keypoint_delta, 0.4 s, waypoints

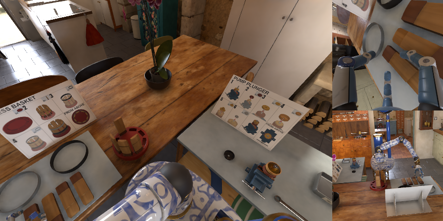R -568 729 38, -52 63 58, 41 78 -48, 63, tips 0 -39 146, 35 20 146, -34 20 146. Base. Camera 1586, 0 76 65, 100 0 0

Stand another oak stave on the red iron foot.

R498507498492501493504506493t500500500i500500500m500500500 B500500500
